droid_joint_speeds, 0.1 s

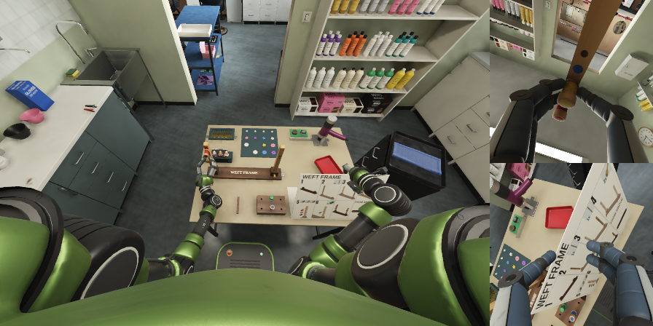R joints 46 -11 136 44 -82 108, 418 -439 322, 42 -27 -86, -83 -49 -25, 45, tips 0 -32 145, 12 31 147, -12 30 147. L joints -11 -10 74 -123 -55 63, 559 218 212, 93 -10 36, 18 97 -19, 15, tips 0 16 144, 12 -17 146, -12 -15 147. Torso joints 825. Base. Camera 100 2 955, 51 2 -86, 4 -100 0

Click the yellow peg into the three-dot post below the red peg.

[0.00, 0.00, 0.00, 0.00, 0.00, 0.00, 0.64, 0.000, 0.000, 0.000, 0.000, 0.000, 0.000, 0.000, 0.000, 0.000, -0.02, -0.01, -0.02, 0.00, -0.03, 0.02, 0.78, 0.000, 0.054, 0.000, 0.000, -0.058, 0.000, 0.000, -0.079, -0.010, 0.000, 0.000, 0.000, 0.00]
